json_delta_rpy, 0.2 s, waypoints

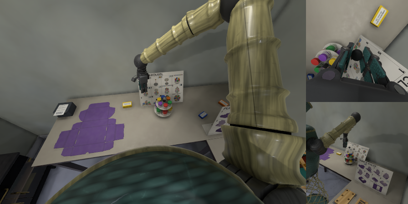R 737 -56 232, 1 1 -100, 98 21 1, 29. Base. Camera 127 -15 782, 64 -13 -76, -19 -98 0

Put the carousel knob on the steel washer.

{"arm": {"position": {"x": -29.0, "y": -44.6, "z": 10.0}, "rotation": {"roll": -0.4, "pitch": 0.6, "yaw": 4.2}, "grip": 0.00}}
